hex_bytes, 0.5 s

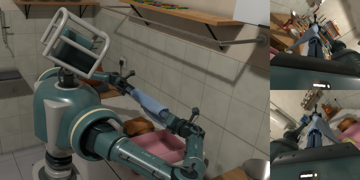R 155 543 1061, -53 0 85, 70 56 44, 3. L 41 545 1248, 52 0 -85, -69 -58 -42, 3. Base. Camera 927, 3 39 92, 100 -8 0

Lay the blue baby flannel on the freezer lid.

7BA8067FA7FE80041CF997BF7F97FA80A807BF1FFF800800800
